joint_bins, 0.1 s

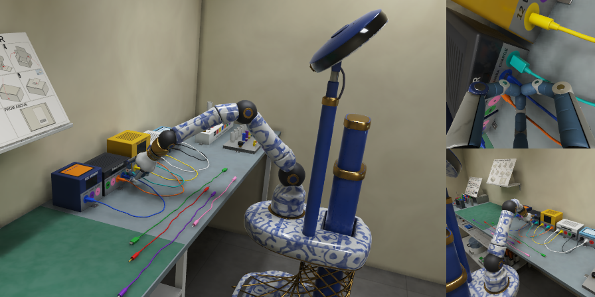R joints -18 35 17 83 -49 36 -114, 674 259 841, 63 1 -78, -77 7 -63, 3, tips 0 -8 131, 8 5 132, -9 6 132. Torso joints 331. Base. Camera -186 1694 1573, 30 -90 -33, -94 -34 8

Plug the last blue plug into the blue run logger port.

128 129 128 127 128 128 127 0 128 128 128 128 128 128 128 128 128 128 128 128 128
